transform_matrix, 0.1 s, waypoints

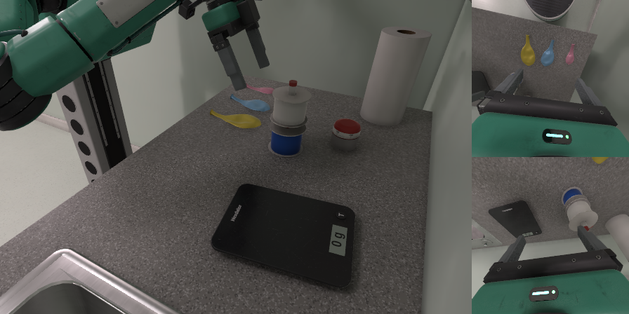R 639 -182 215, 42 4 -91, -8 100 0, 110. L 493 94 289, 0 0 -100, 0 100 0, 110. Camera 880 -688 420, -39 71 -58, 88 48 0
right matrix: -0.906 -0.078 0.416 0.639 -0.069 0.997 0.035 -0.182 -0.418 0.003 -0.908 0.215; gripper: 0.110
left matrix: -1.000 0.000 -0.002 0.493 0.000 1.000 0.002 0.094 0.002 0.002 -1.000 0.289; gripper: 0.110

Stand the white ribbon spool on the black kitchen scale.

right matrix: -0.927 -0.066 0.369 0.689 -0.060 0.998 0.029 -0.103 -0.370 0.005 -0.929 0.208
left matrix: -1.000 0.000 -0.001 0.492 0.000 1.000 0.001 0.093 0.001 0.001 -1.000 0.289
